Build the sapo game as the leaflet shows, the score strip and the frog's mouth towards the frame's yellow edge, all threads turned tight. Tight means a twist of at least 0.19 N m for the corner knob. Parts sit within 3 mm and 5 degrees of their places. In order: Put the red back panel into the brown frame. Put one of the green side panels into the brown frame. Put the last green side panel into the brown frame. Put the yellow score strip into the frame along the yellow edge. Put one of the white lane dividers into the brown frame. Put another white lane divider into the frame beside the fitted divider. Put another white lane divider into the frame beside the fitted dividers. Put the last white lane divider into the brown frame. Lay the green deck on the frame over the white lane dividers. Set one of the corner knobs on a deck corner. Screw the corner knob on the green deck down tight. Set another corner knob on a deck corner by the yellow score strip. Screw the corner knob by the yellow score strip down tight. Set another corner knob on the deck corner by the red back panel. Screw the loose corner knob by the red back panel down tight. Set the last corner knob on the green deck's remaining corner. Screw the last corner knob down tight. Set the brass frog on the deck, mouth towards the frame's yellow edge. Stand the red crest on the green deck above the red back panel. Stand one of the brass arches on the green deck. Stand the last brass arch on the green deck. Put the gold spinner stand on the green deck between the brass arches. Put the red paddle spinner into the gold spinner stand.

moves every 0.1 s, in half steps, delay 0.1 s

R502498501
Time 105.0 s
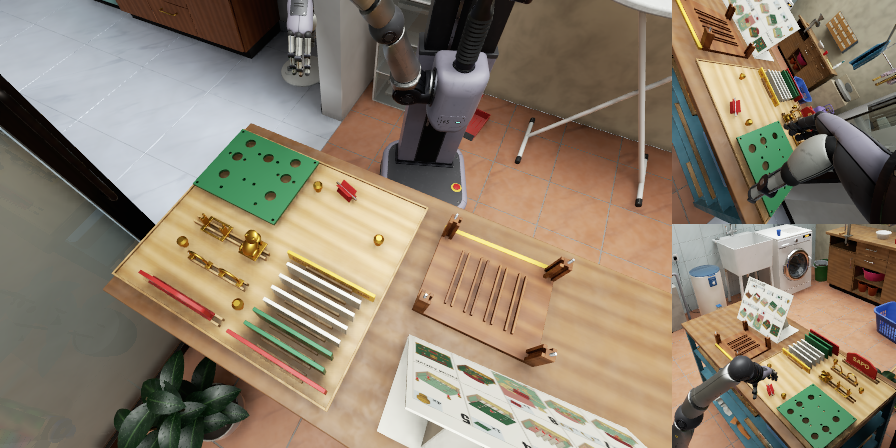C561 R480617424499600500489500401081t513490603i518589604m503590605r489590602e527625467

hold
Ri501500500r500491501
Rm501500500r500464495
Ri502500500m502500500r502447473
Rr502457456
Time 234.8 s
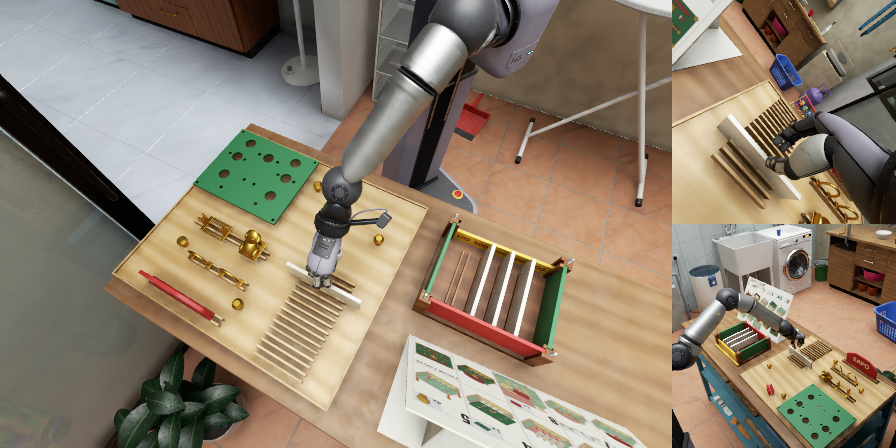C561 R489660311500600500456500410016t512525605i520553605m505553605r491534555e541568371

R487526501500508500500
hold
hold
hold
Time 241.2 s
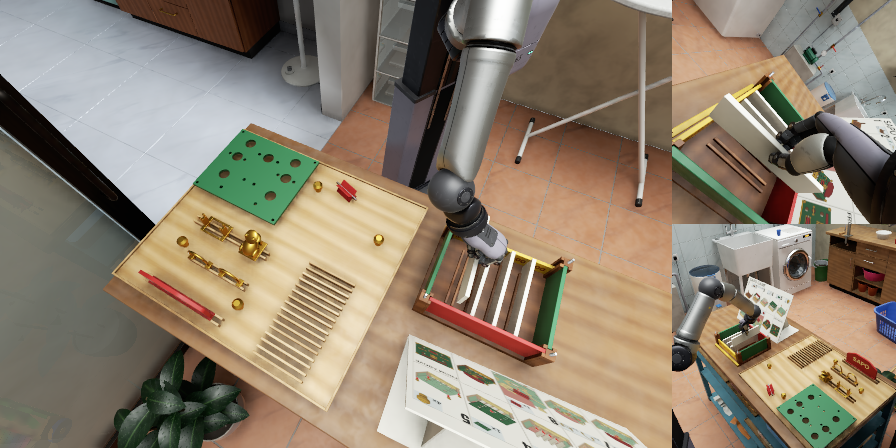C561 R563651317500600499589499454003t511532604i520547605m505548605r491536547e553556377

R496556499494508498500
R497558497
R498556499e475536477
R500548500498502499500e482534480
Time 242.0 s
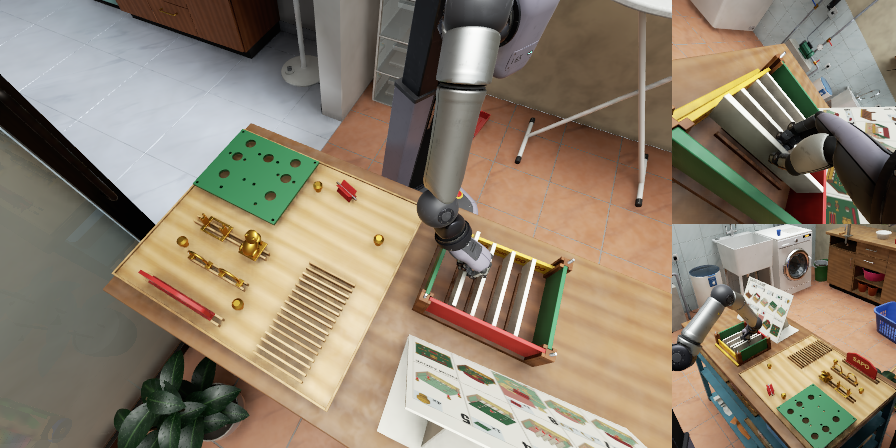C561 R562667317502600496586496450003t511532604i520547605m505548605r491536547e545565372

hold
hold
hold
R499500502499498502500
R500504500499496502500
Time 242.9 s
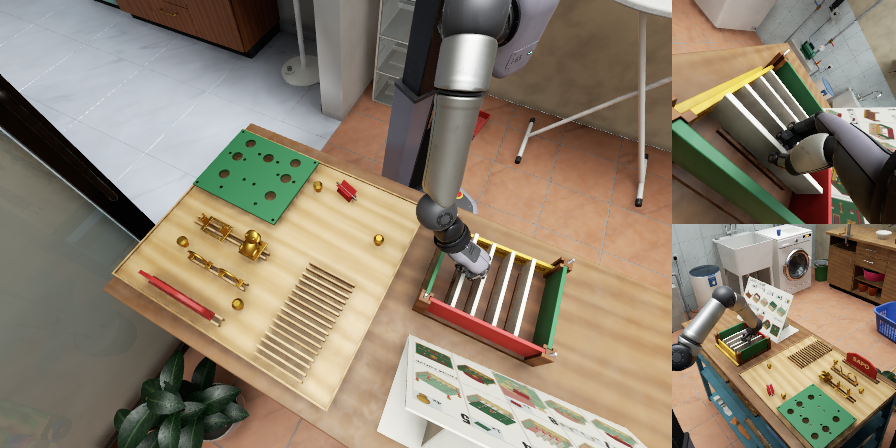C561 R562669316502600496587497451003t512531604i520547605m505547605r491536547e545566371

R500510500
hold
hold
hold
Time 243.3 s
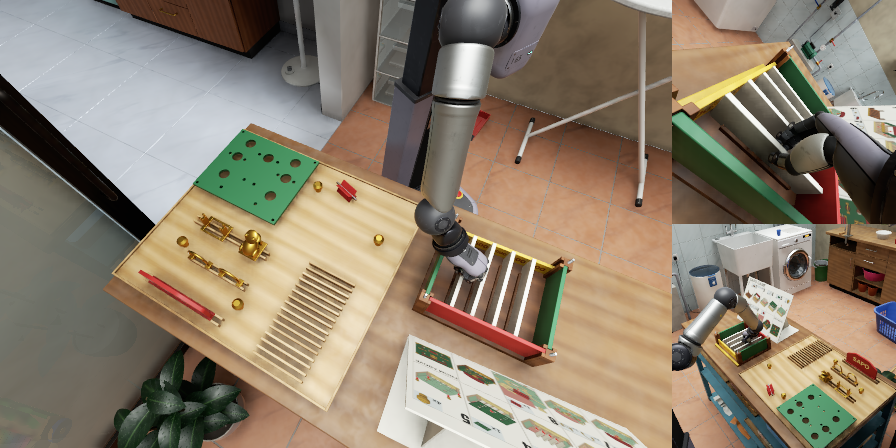C561 R562671316502600497587497451003t512531604i520547605m505547605r491536547e544568370

Rt502513496i498494498m500494497
Rt501504499i499498499m500498499
Rt500499500i500501500m500501500
Rt500498500i501502500m500502500
Rt500497500i501503500m500503500
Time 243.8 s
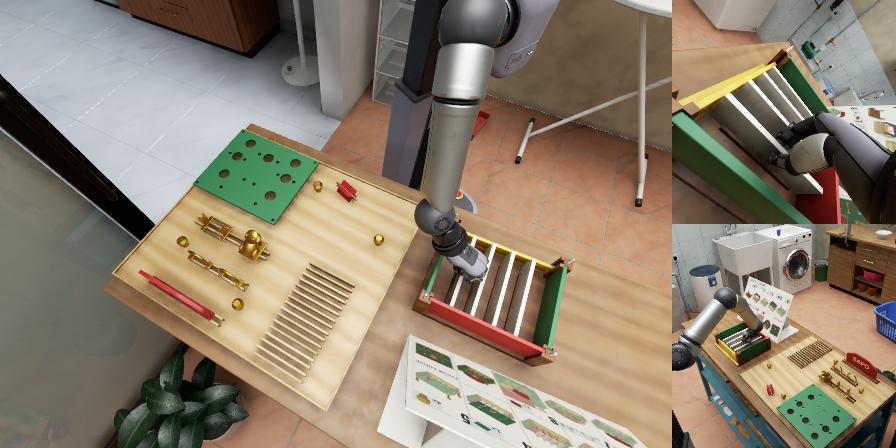C561 R562671316502600497587497451006t512530605i520548605m505549606r491536547e544568370

Rt500496500i500504500m500504500
hold
Rr500499504
Rt501499500i500501500r500498505
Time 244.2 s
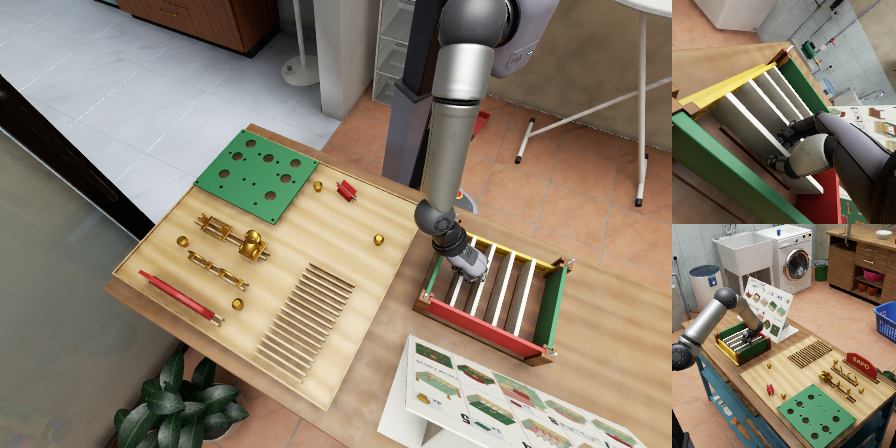C561 R562671316502600497587497451014t512526605i520552605m505553606r491536547e544568370

Ri500501500r500498506
Rr500499505
hold
R501496503
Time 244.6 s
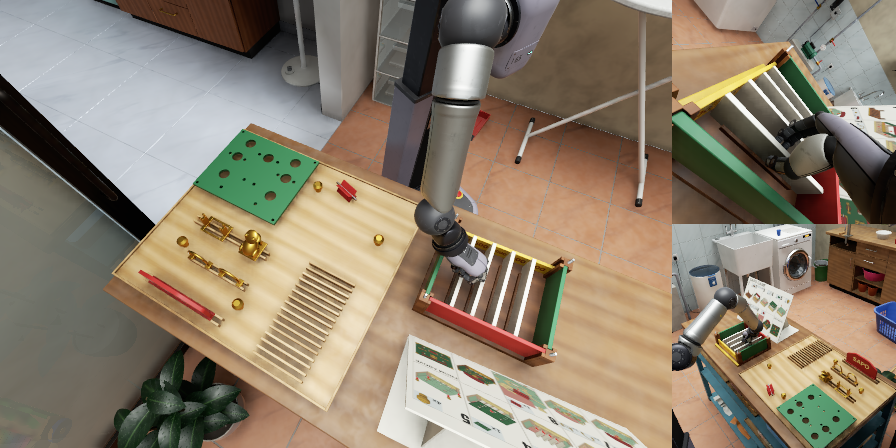C561 R562671316502600497587497451015t513526605i520553605m505553606r491533554e544568370

R501484503
R501470503
R501452503
R501440503
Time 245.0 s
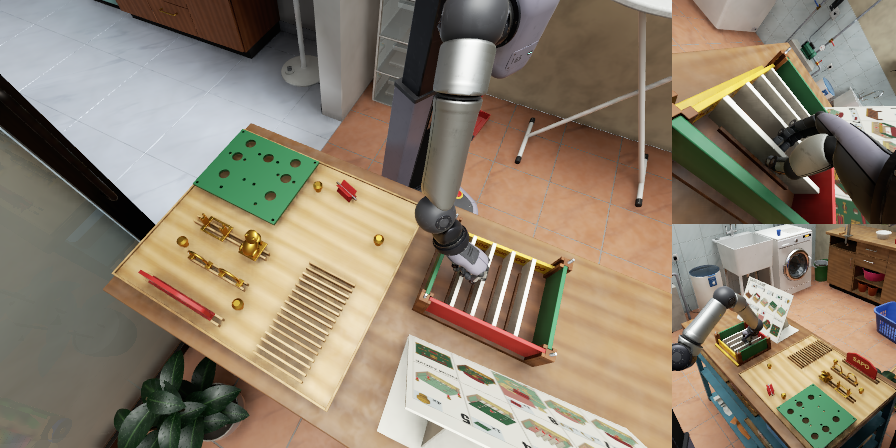C561 R562669316502600497587497451015t513526605i520553605m505553606r491534555e545567371

R502442501
R502452501
R502468501
hold
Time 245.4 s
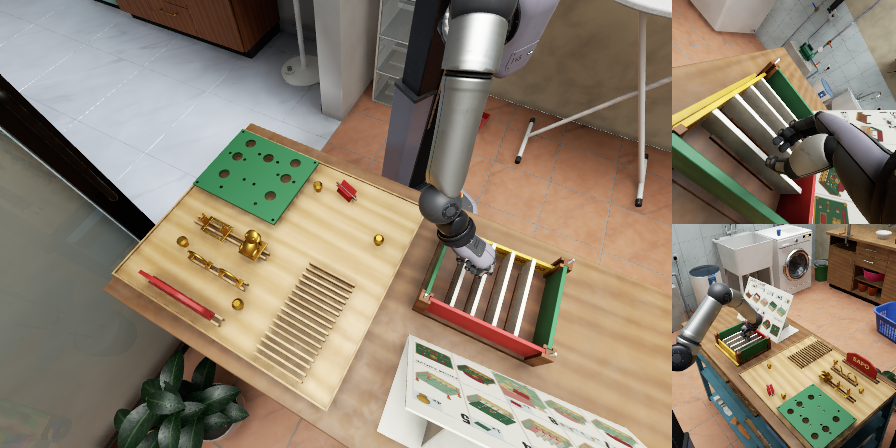C561 R562661316502600497587497451015t513526605i520553605m505553606r491534555e547562374

hold
hold
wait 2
R501490503e505490498
R501474503e505474498
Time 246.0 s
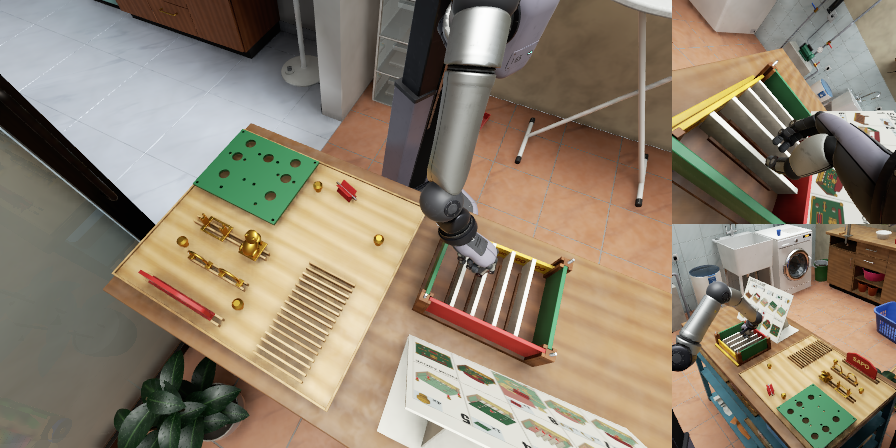C561 R562659316502600497587497451015t513526605i520553605m505553606r491534555e548561375

R501454503e504456500
R501436503e504442501
R501430503e503436503
R501430503e501436503
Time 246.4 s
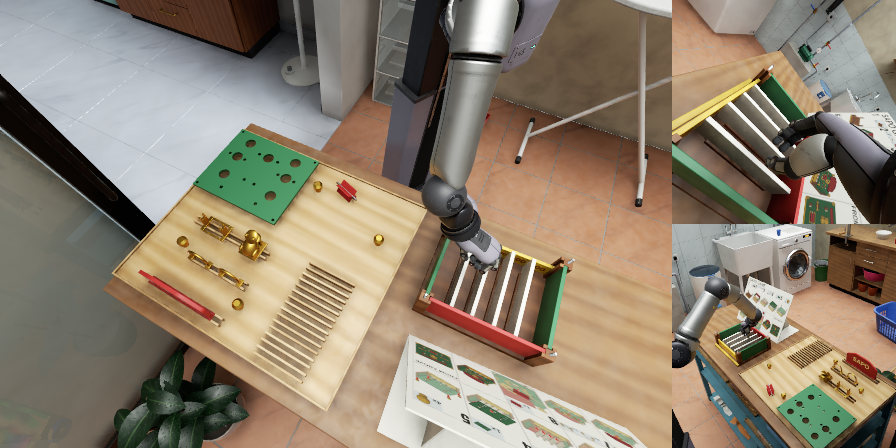C561 R562654316502600497587497451015t513526605i520553605m505553606r491534555e549555375

R502436501e500440500
R500440500e499442497
R500452500e496448494
R501468503
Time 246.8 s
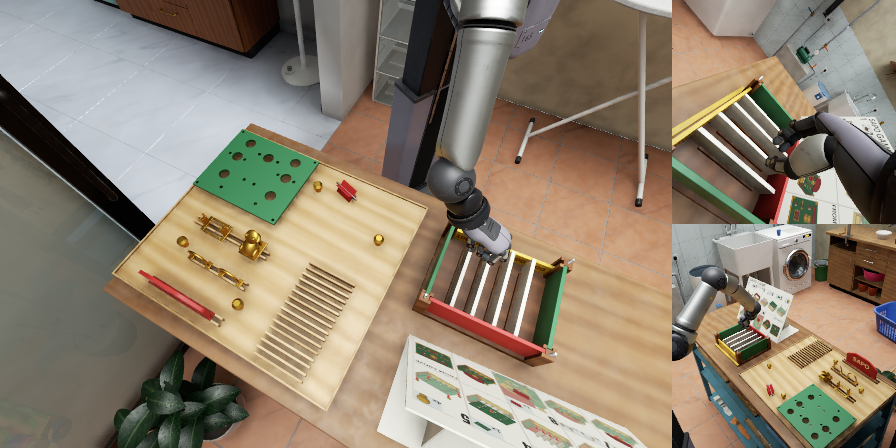C561 R562643316502600497587497451015t513526605i520553605m505553606r491534555e549545375

R501484503
hold
hold
hold
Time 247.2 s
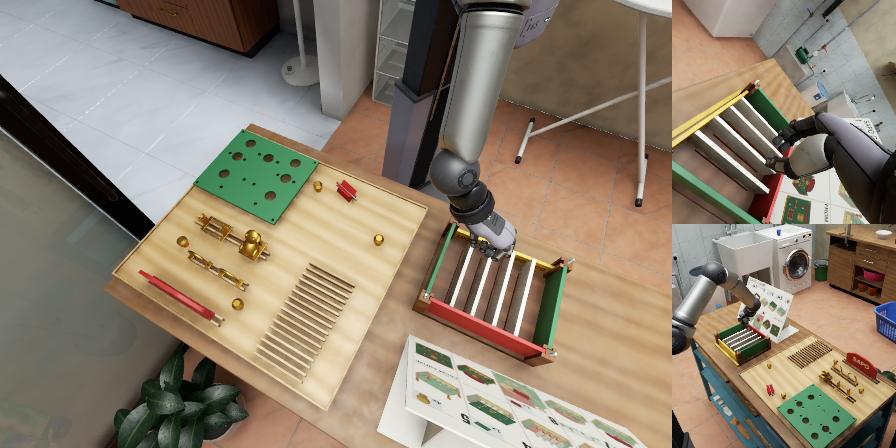C561 R562640316502600497587497451015t513526605i520553605m505553606r491534555e548541374

B500500498
B501502492
B503505483
B505509473
B506511464
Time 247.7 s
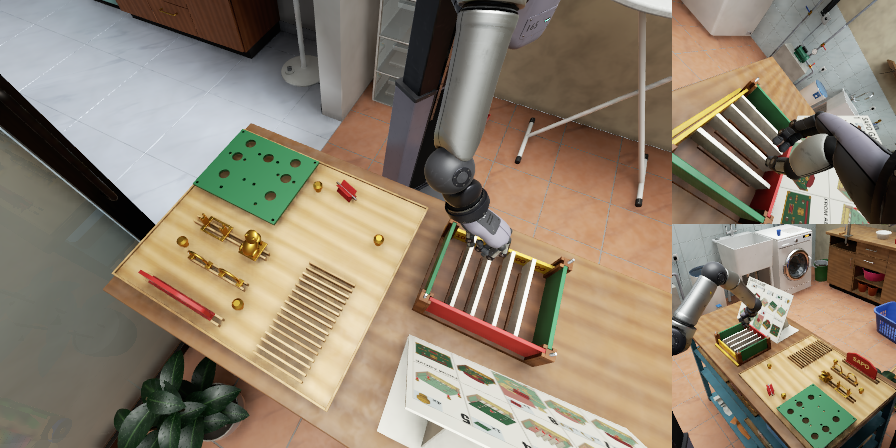C561 R559640317502600497586497449015t513526605i520553605m505553606r491534555e547541376

B508514455
B510516447
B511518440
B512519433
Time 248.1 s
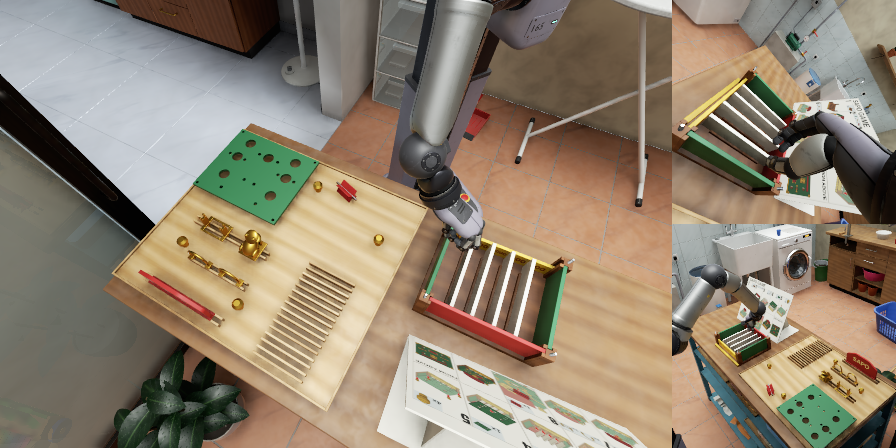C561 R548640322502600497579497439015t513526605i520553605m505553606r491534555e543541382

B513521427
B514523422
B515524419
B515524417
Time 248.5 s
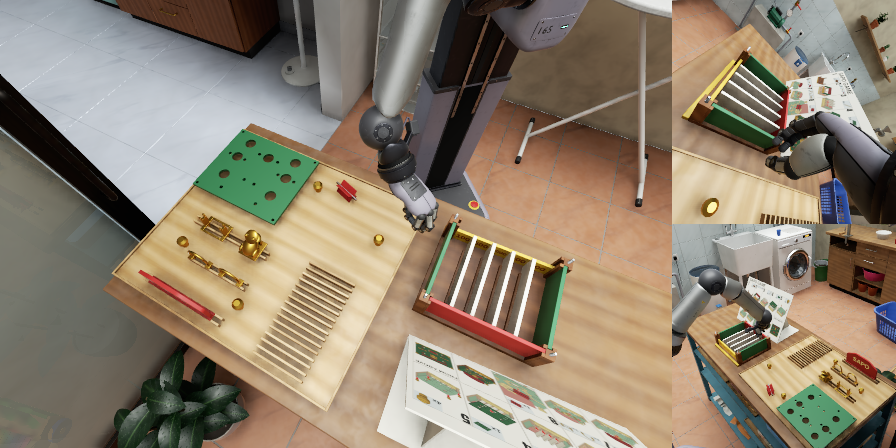C561 R530640333501600497564497424015t513526605i520553605m505553606r491534555e538541393

B516524416
B516525416
B516525417
B515523419
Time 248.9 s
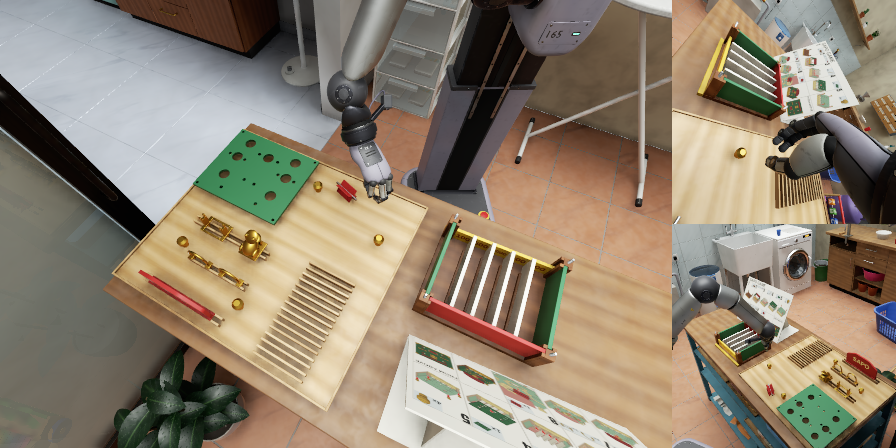C561 R512640351500600496544497410015t513526605i520553605m505553606r491534555e534541407

B514522423
B513521427
B512520433
B511518439
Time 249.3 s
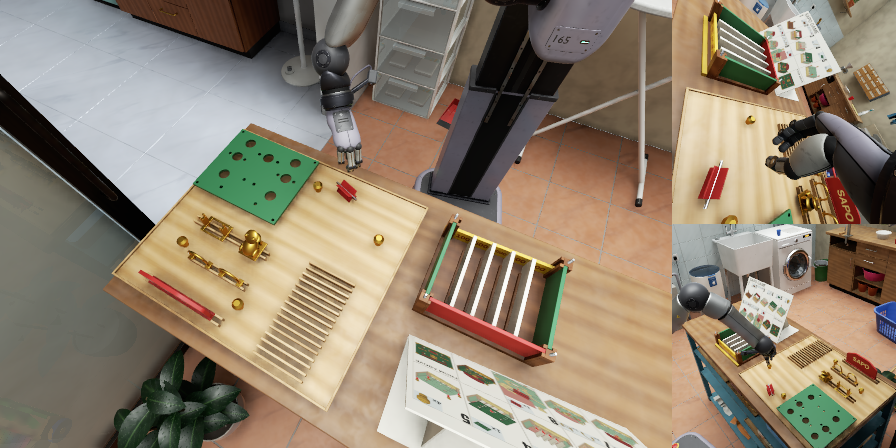C561 R500640371499600496522497403015t513526605i520553605m505553606r491534555e534541420

B509516447
B508513455
B506511464
B505508473
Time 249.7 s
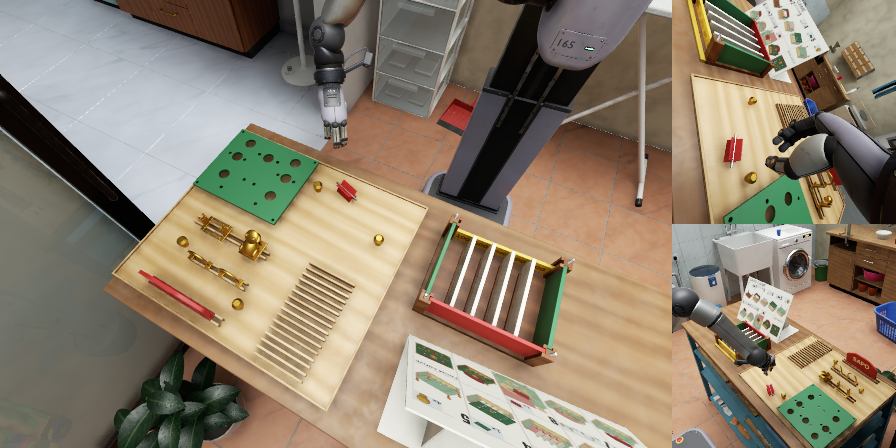C561 R495639386499600497507497400015t513526605i520553605m505553606r491534555e536541429

B503505482
hold
hold
hold
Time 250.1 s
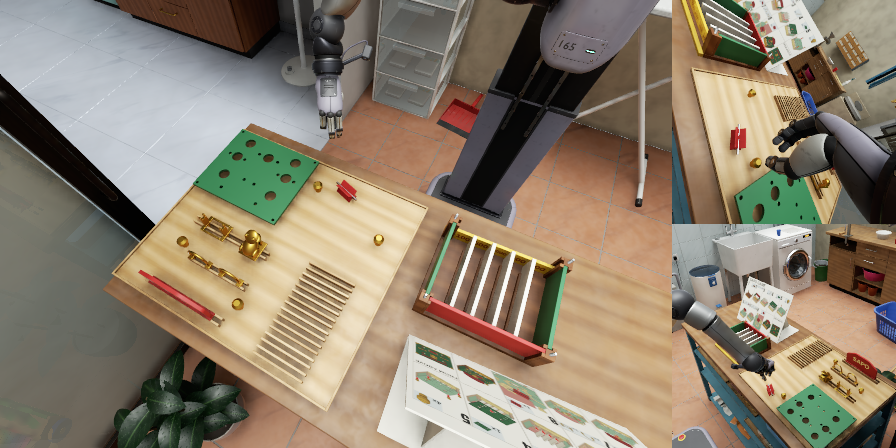C561 R494640392499600497501497400015t513526605i520553605m505553606r491534555e537541432

R484510509500506500500t500493500i500507500m500507500 B500500500
R466522517500514500500t500485500i500516500m500516500
R436540531501524498500t500482500i500518501m500518500
R411554541503532499500i500513500
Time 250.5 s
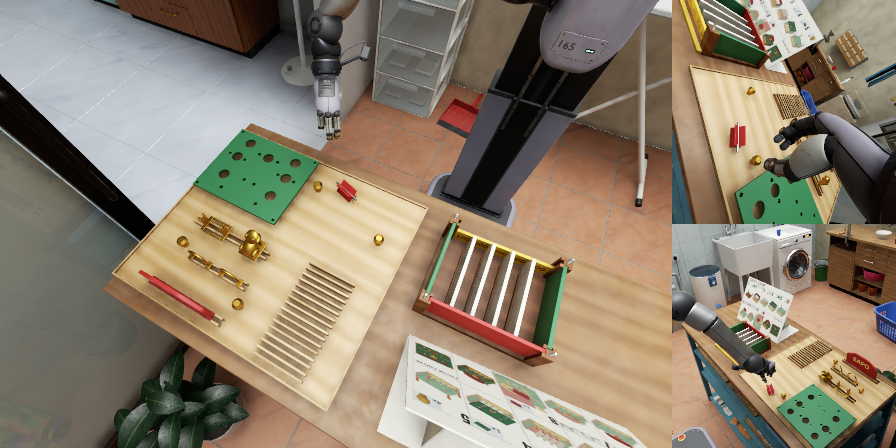C561 R492641393499600497499497400028t513519605i520560605m505560606r491534555e536542433

R397564550503538499500
R390568552503540499500e452588501
R387570553503542499500
R387570555503542499500
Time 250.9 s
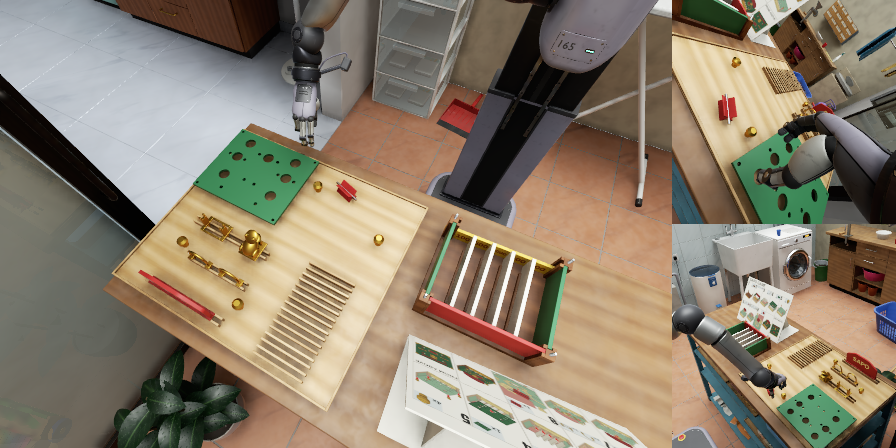C561 R477650399500600498481498402053t513507605i520573605m505572606r491534555e529553434

R387570555503542499500
R392568552502540501500
R415564542502532501500
R443556531501522503500
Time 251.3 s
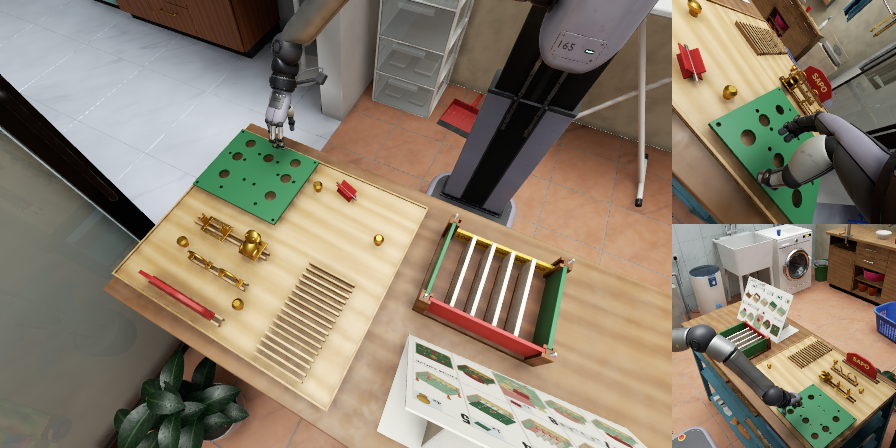C561 R459661407501600500460500408054t513506605i520573605m505572606r491534555e523570433

R470538516
hold
hold
hold
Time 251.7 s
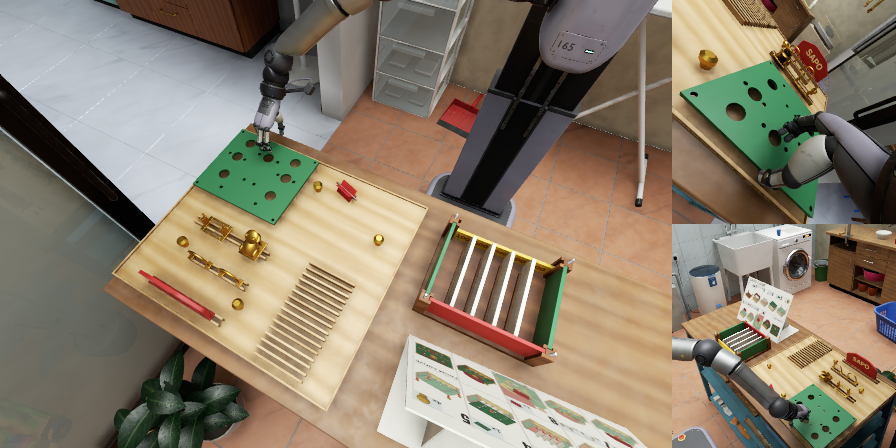C561 R452669411501600500451500413054t513506605i520573605m505572606r491534555e521582434

R502498501500500500500
R502498501
hold
hold
R502514494
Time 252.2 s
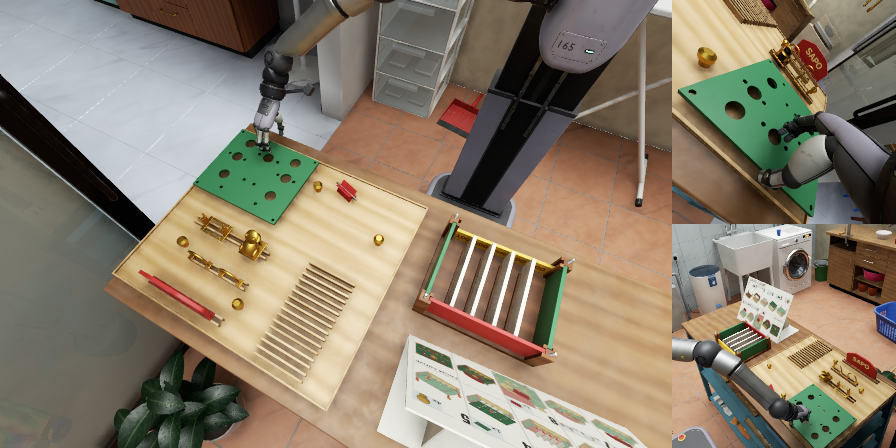C561 R451669411500600500451500413054t513506605i520573605m505572606r491534555e521582434

R499532491
R499544491
R500544494
R503530499
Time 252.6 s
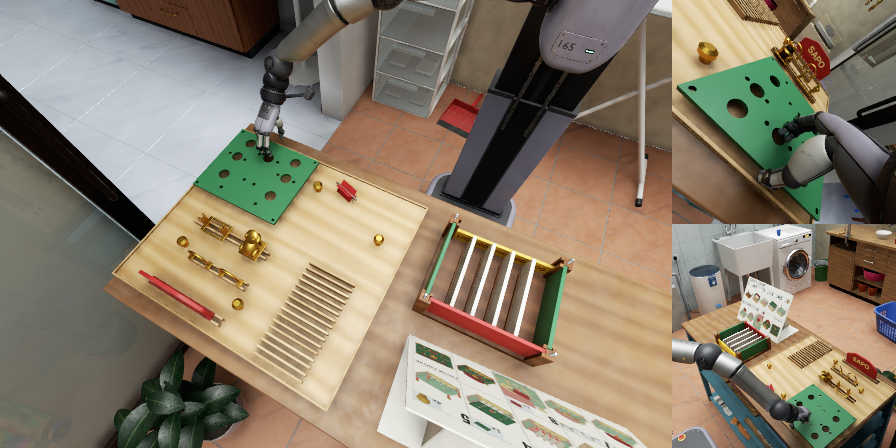C561 R451673410501600500451501413054t513506605i520573605m505572606r491534555e521587434

hold
hold
R503500499
hold
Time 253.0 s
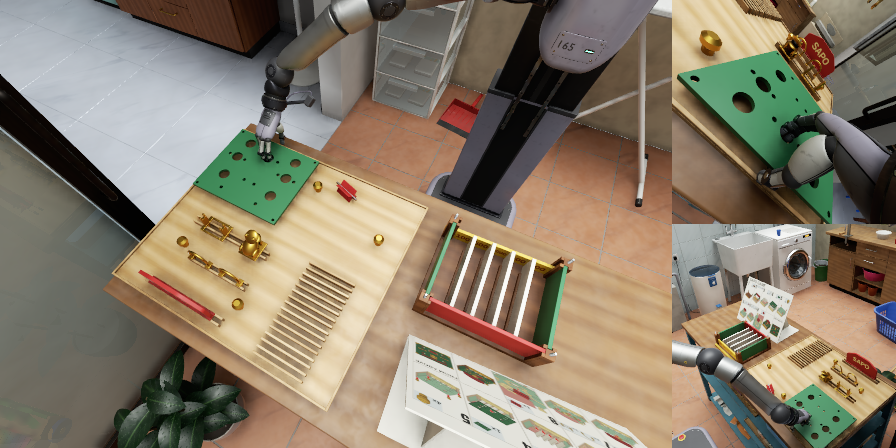C561 R451677410501600500451500413054t513506605i520573605m505572606r491534555e521591434

hold
Rt500503500i500496500m500496500
Rt500504500i500495500m500495500
Rt500504500i500495500m500495500
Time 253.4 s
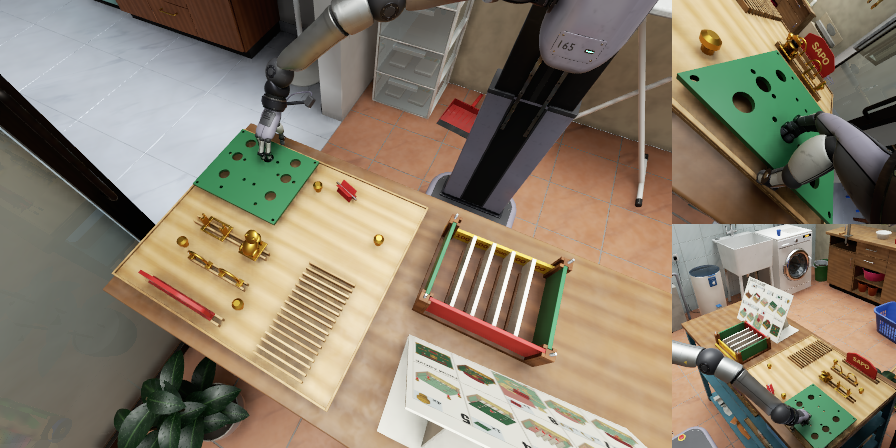C561 R451677410500600500451500413053t513507605i520572605m505571606r491534555e521591434

Rt500504500i500495500m500494500
Rt500504500i500495500m500494500
Rt500504500i500495500m500494500
Rt500504500i500495500m500494500
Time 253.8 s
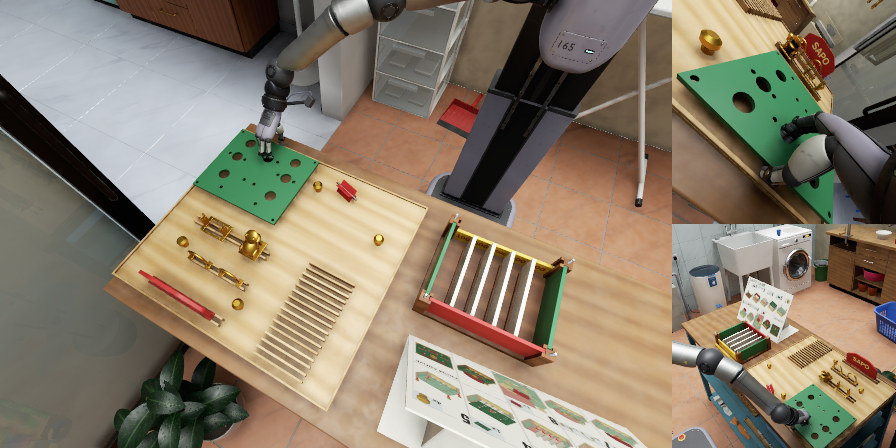C561 R451677410500600500451500413041t513512605i520565605m505564606r491534555e521591434

Rt500499500i500495500m500499499
Rt500506499i499498499m500496498
Rt501519496i499493498m500491496r500501498
Rt502530491i498488497m499486495r500500497
Rt503531490i499486497m499485495
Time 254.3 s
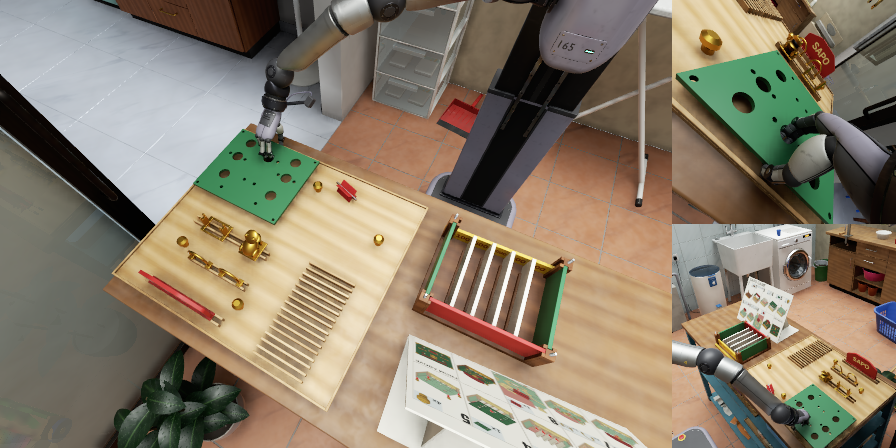C561 R451677410500600500451500413035t513514604i520562605m506562605r491534554e521591434

Rt503531490i498485496m499483494r500500498
Rr500500498
R502492501i498484496r500500498
R502478501r500500498
R504460500
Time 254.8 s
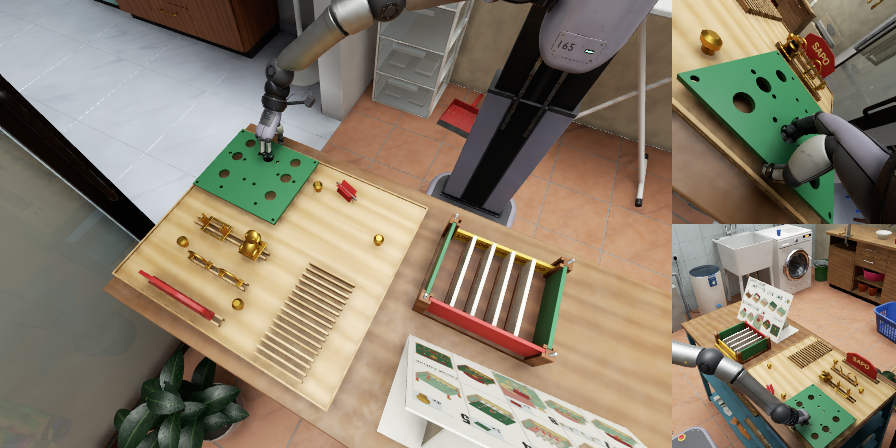C561 R451677410500600500451500413034t512515604i519561605m505562605r491534551e521591434

R514436492r500501498
R528418483e506398490
R557420464
R588432451r500501499
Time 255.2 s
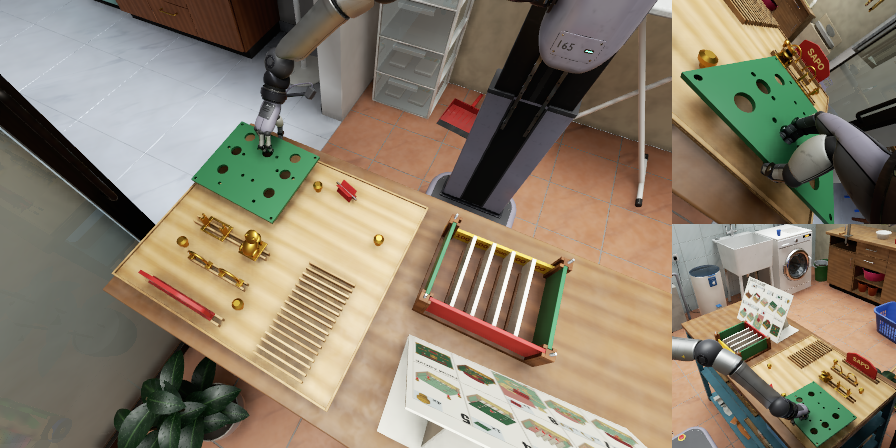C561 R453668408501600500451501413034t513515604i519562605m505562605r491535548e521582433

R612448438500498500500
R623458432e531394510
R627464427e529412520
R630468426e523432539
